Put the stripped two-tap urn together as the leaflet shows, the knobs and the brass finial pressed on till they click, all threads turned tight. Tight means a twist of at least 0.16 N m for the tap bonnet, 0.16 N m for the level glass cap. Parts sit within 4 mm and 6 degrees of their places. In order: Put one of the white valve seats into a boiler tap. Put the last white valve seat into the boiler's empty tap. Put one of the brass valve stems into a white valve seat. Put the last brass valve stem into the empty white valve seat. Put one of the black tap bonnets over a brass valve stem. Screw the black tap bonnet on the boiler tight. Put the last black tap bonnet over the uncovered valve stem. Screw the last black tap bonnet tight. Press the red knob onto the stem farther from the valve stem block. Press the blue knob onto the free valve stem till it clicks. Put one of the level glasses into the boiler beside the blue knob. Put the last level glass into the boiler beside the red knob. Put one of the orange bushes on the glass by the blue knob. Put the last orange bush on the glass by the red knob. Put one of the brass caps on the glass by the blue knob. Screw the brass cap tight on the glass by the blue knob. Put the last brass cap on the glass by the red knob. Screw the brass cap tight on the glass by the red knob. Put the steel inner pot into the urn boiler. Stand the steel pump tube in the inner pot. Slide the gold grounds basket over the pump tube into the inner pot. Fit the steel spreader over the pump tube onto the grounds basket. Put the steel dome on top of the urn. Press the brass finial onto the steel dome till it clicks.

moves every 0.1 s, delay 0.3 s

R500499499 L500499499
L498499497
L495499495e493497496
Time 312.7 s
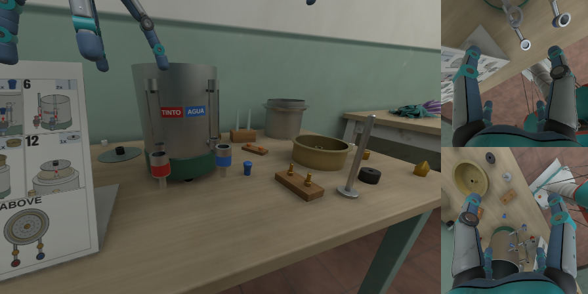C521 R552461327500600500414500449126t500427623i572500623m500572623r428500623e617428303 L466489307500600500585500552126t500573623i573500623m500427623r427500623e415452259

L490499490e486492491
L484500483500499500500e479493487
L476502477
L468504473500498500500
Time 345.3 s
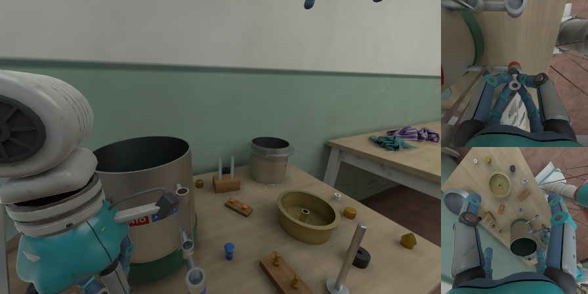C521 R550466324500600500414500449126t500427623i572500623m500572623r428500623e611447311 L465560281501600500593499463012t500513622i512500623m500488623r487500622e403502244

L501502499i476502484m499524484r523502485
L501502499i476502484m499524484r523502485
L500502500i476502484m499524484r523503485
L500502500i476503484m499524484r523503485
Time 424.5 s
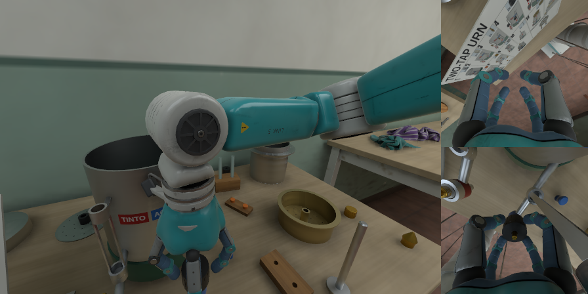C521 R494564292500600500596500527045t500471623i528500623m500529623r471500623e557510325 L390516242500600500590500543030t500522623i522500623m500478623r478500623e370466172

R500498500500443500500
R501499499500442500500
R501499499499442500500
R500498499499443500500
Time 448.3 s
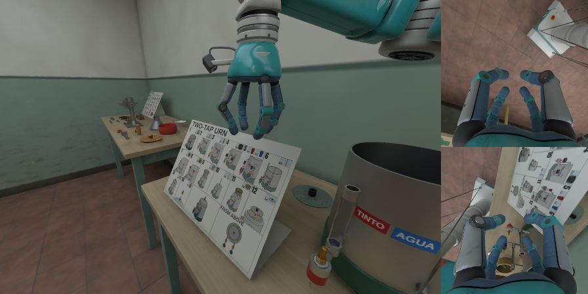C521 R520514321500600500598500521045t500471623i529500623m500529623r471500623e589473332 L392511241500600500591500542030t500522623i522500623m500478623r478500623e371461174

B466543525
B480543525
B490543518
R498500502 B493543498
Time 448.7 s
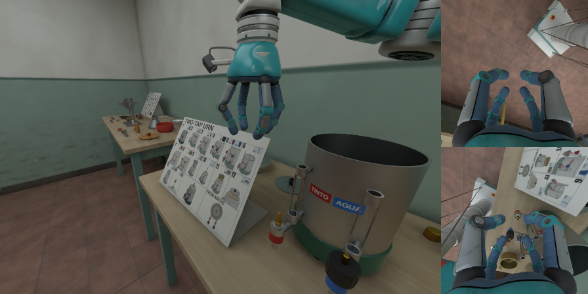C520 R514517320500600500597500522045t500471623i529500623m500529623r471500623e583476331 L388515239500600500590500543030t500522623i522500623m500478623r478500623e368465171

R501499500 L500499501 B493543469
L504497500 B492542456
B492539460
R499499501 B492537460
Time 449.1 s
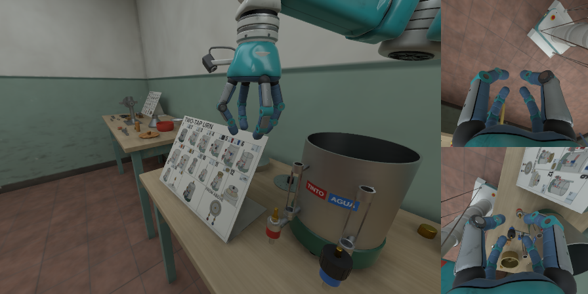C521 R516516320500600500598500519045t500471623i529500623m500529623r471500623e584475329 L387513243500600500591500541030t500522623i522500623m500478623r478500623e368463171

B492536455
B492534467
B493531489
hold
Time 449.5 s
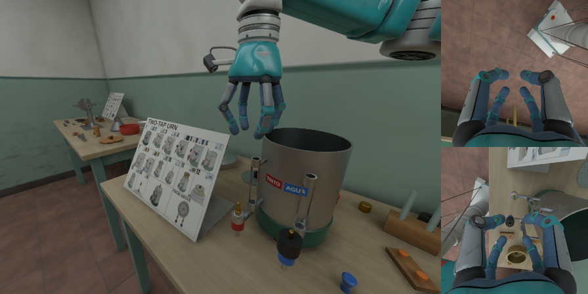C520 R519518323500600500598500520045t500471623i529500623m500529623r471500623e586477332 L390515245500600500591500541030t500522623i522500623m500478623r478500623e370465173

L499499499
R500499500
hold
hold
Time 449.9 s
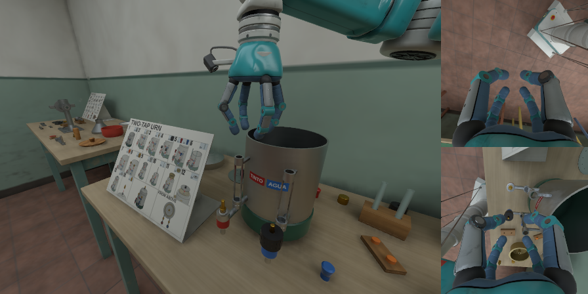C521 R514519326500600500598500522045t500471623i529500623m500529623r471500623e585478335 L388517246500600500590500543030t500522623i522500623m500478623r478500623e368467177

L500499499
hold
hold
hold
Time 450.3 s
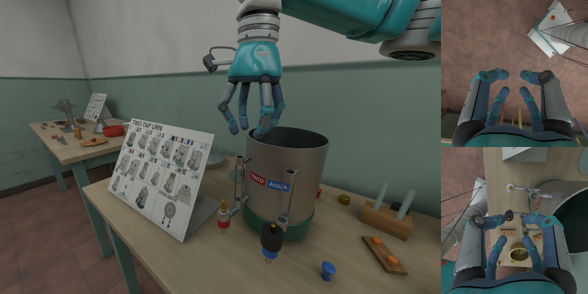C521 R514519326500600500598500522045t500471623i529500623m500529623r471500623e585478335 L388517246500600500590500543030t500522623i522500623m500478623r478500623e368467176

R501494500t500493500i507500500m500507500r493500500 B500500500
R502489502t500489500i511500500m500511500r488500500
R506485511r490500500
R513480516 L501498497
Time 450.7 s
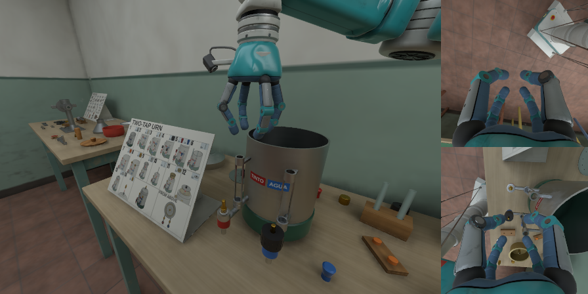C521 R514519326500600500598500522046t500471623i529500623m500530623r471500623e585478335 L388517246500600500590500543030t500522623i522500623m500478623r478500623e368467176

R522479525501500500500
R529482535 L501499500
R535486541
R539490541501501499500
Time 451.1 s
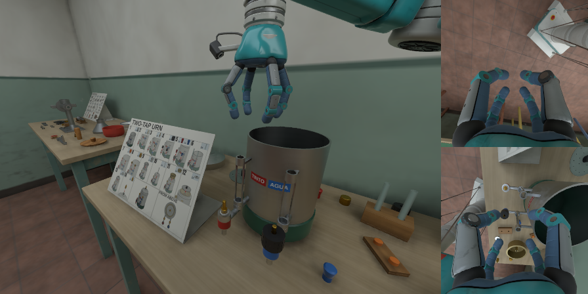C521 R519512332500600500598500522066t500460623i539500623m500540623r461500623e588475334 L388516245500600500590500543030t500522623i522500623m500478623r478500623e369467176

R541493537
R544497535502501500500
R546503533502501500500
R549507532502501499500
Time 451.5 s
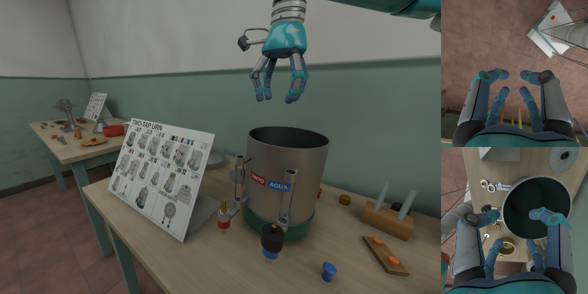C521 R534507350500600501598499521067t500460623i540500623m500540623r460500623e600470329 L388517246500600500590500543030t500522623i522500623m500478623r478500623e368467176

R552510528502501499500
R552513524502501499500
R552516519502501499500
R552520515502501499500
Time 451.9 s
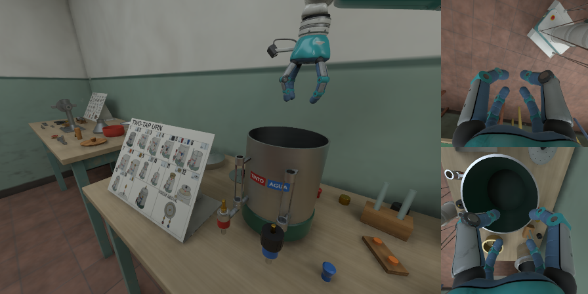C521 R555509365501600503598498520067t500460623i540500623m500540623r460500623e611468322 L388517246500600500590500543030t500522623i522500623m500478623r478500623e368467176

R553524511502501499500
R554527508502502499500
R553529504503502499500
R553532501
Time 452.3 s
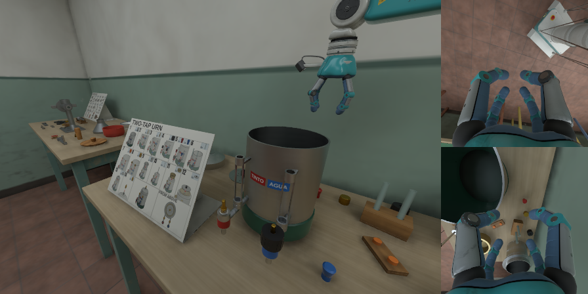C521 R579517373502600506598497518067t500460623i540500623m500540623r460500623e620465313 L388517246500600500590500543030t500522623i522500623m500478623r478500623e368467176

R551534497502501499500
R550536494502502499500
R549538491
R547539488502501500500
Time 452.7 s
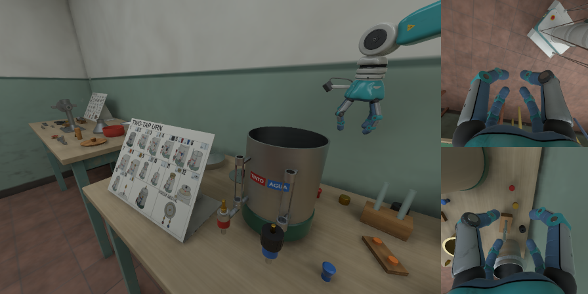C521 R605533374504600509599494516067t500460623i540500623m500540623r460500623e627461304 L388517246500600500590500543030t500522623i522500623m500478623r478500623e368467176

R545541486502501499500
R543542484
R539543483501501500500
R536542483
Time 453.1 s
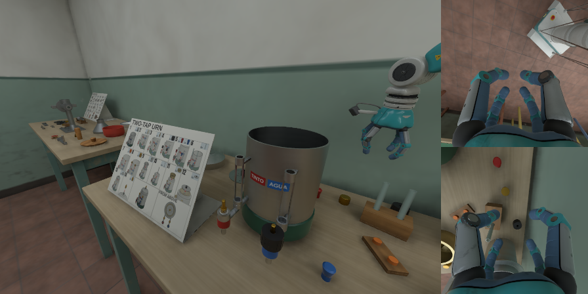C521 R624549370505599511599494514067t500460623i540500623m500540623r460500623e629461302 L388517246500600500590500543030t500522623i522500623m500478623r478500623e368467176

R529538486501500499500
R522535488501500499500e501522504
R515529492
R509523496
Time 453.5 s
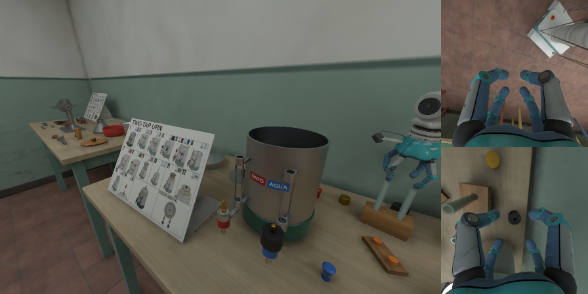C521 R641568363506599512599493513067t500460623i540500623m500540623r460500623e631468301 L388517246500600500590500543030t500522623i522500623m500478623r478500623e368467176

R505517498
R502510500
hold
hold
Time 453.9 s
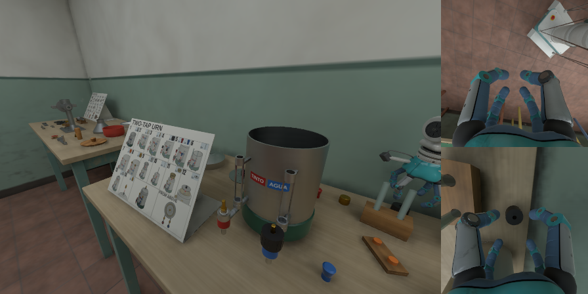C521 R647581360506599512599492513067t500460623i540500623m500540623r460500623e631478303 L388517246500600500590500543030t500522623i522500623m500478623r478500623e368467176

hold
hold
hold
R500503500t500505500i495500500m500495500r505500500
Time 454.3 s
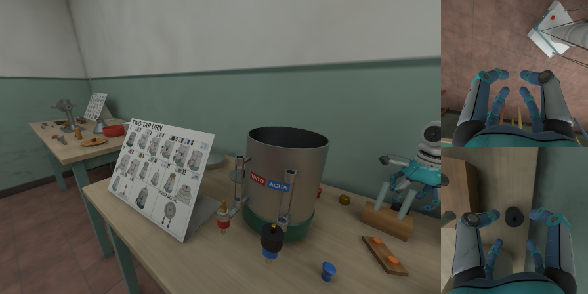C521 R647582360506599512599492513067t500460623i540500623m500540623r460500623e631480303 L388517246500600500590500543030t500522623i522500623m500478623r478500623e368467176

R500507501
R500513501t500505500i495500500m500495500r505500500
R501518502t500505500i495500500m500495500r505500500
R501518502t500504500i495500500m500495500r505500500
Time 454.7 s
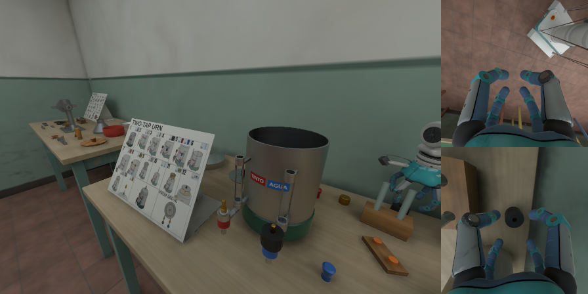C521 R647583361506599512599492513063t500463623i538500623m500538623r462500623e631480303 L388517246500600500590500543030t500522623i522500623m500478623r478500623e368467176

R501514502t500504500i495500500m500495500r505500500
R501509501501500500500t500504500i495500500m500495500r505500500
R500505500t500504500i495500500m500495500r505500500
Rt500504500i495500500m500495500r505500500
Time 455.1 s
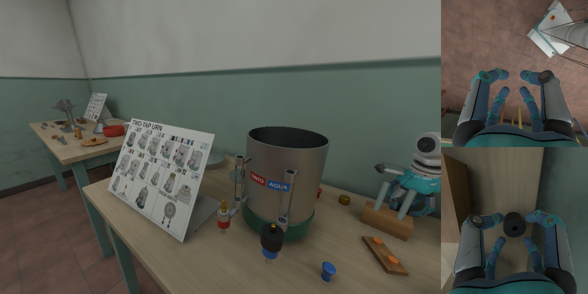C521 R647591361506599512599492513051t500468623i532500623m500532623r468500623e629488304 L388517246500600500590500543030t500522623i522500623m500478623r478500623e368467176

Rt500504500i495500500m500495500r505500500
Rt500504500i495500500m500495500r505500500
Rt500504500i499500500m500495500r501500500
Rt500503499i495500498m500495498r505500498
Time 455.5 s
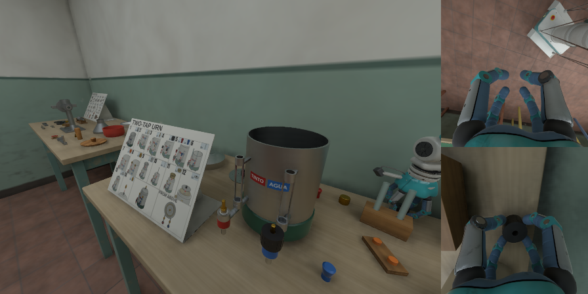C521 R647593362506599513599492513041t500473623i527500623m500527623r474500623e629491304 L388517246500600500590500543030t500522623i522500623m500478623r478500623e368467176

Rt500508497i487500495m500488495r513500495
Rt500513494i480500491m500481491r520500491
Rt500513494i480500491m500481491r521500491
Rt500513494r520500491
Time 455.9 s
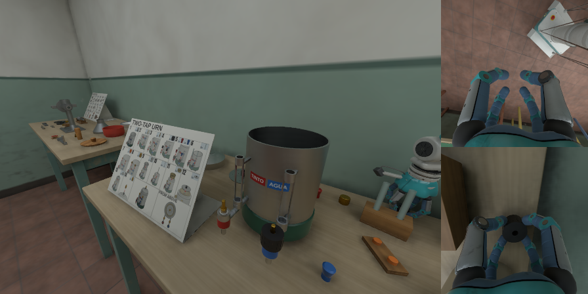C521 R647593362506599513599492513037t500475623i525500623m500525623r475500623e629491304 L388517246500600500590500543030t500522623i522500623m500478623r478500623e368467176

hold
hold
R500497500
R500494500
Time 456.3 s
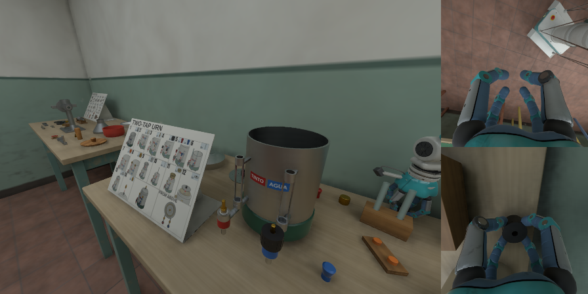C521 R647593362506599513599492513035t500476623i524500623m500524623r476500623e629491304 L388517246500600500590500543030t500522623i522500623m500478623r478500623e368467176

R499494501
R497497503
R496499503
R496500502
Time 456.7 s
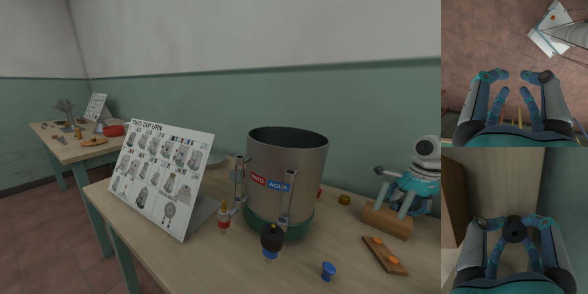C521 R647592362506599513599492513035t500476622i524500623m500524623r476500623e629490304 L388517246500600500590500543030t500522623i522500623m500478623r478500623e368467176

R498502501
R499504501
hold
hold
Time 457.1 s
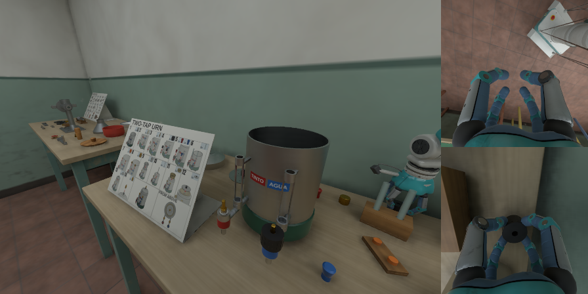C521 R646592363506599513599492513035t500476622i524500623m500524623r476500623e628490305 L388517246500600500590500543030t500522623i522500623m500478623r478500623e368467176

hold
Rt500509496i486500494m500486494r515500494
Rt500503499i495500498m500495498r505500498
Rt500499500i501500500m500501500r499500500
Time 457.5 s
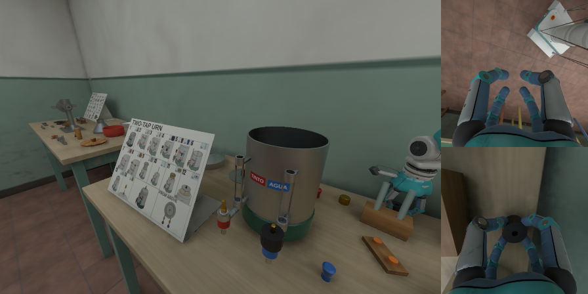C521 R645593363506599513599492513035t500476622i524500623m500524623r476500623e628491305 L388517246500600500590500543030t500522623i522500623m500478623r478500623e368467176

Rt500498500i502500500m500502500r498500500
Rt500497500i503500500m500503500r497500500
Rt500496500i504500500m500504500r496500500
Rt500494500i506500500m500507500r493500500
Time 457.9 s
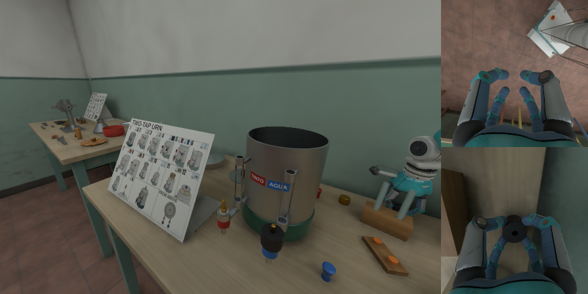C521 R645593364506599513599492513038t500474623i526500623m500525623r474500623e628491305 L388517246500600500590500543030t500522623i522500623m500478623r478500623e368467176

hold
hold
Ri502500500
R500499499499500500500
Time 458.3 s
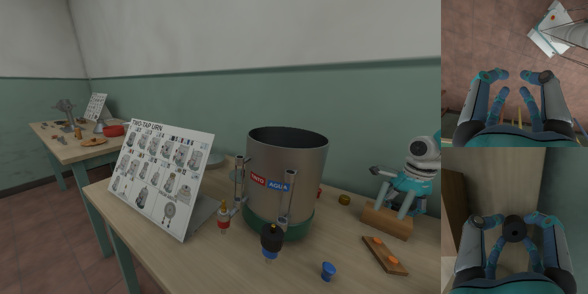C521 R645593364506599513599492513048t500469623i530500623m500530623r469500623e628491305 L388517246500600500590500543030t500522623i522500623m500478623r478500623e368467176

R501499500496500502500
R501499501493500504500
R500500501492500504500
R500499501492500503500
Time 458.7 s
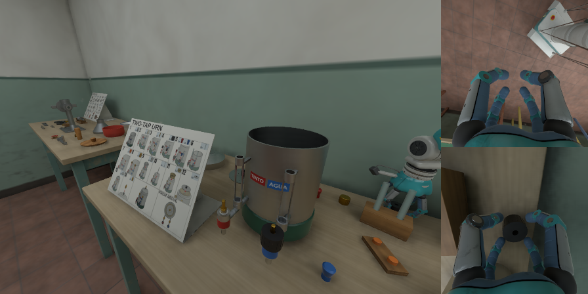C521 R646593363505599510599494514053t500467623i533500623m500533623r467500623e627493306 L388517246500600500590500543030t500522623i522500623m500478623r478500623e368467176

R500498500495500502500
hold
hold
hold
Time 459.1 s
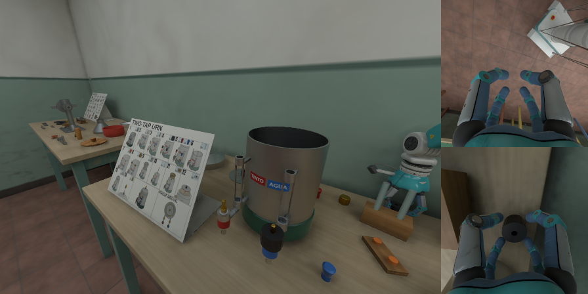C521 R645593364500600500599500514053t500467623i533500623m500533623r467500623e624498308 L388517246500600500590500543030t500522623i522500623m500478623r478500623e368467176

R500499500501500500500t500504500i495500500m500495500r505500500
hold
Rt500504500r505500500
Rt500504500i495500500m500495500r505500500
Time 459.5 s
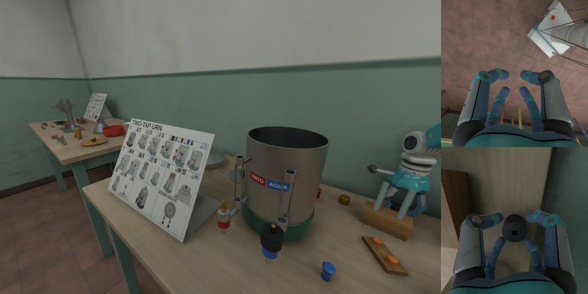C521 R645593364500600500599500514053t500467623i533500623m500533623r467500623e623499309 L388517246500600500590500543030t500522623i522500623m500478623r478500623e368467176

Rt500504500i495500500m500496500r505500500
Rt500504500m500495500r505500500
Rt500504500i495500500m500495500r505500500
Rt500500501i499500500m500499500r502500500
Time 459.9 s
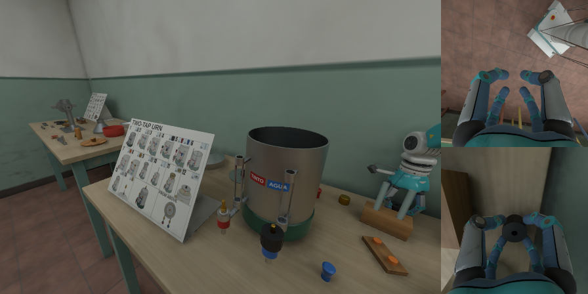C521 R645593364500600500599500514041t500473623i527500623m500527623r473500623e623498308 L388517246500600500590500543030t500522623i522500623m500478623r478500623e368467176

Rt500505498i491500497m500492497r509500497
Rt500510495i484500493m500485493r516500492
Rt500514494i480500491m500480491r521500490
hold
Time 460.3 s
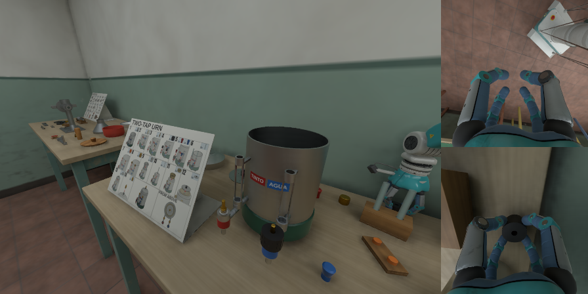C521 R645593364500600500599500514038t500474624i525500624m500525624r475500624e623498308 L388517246500600500590500543030t500522623i522500623m500478623r478500623e368467176

Rt500512495m500482492r519500491
R500494499
R500488499500499500500
R499479499500497500500
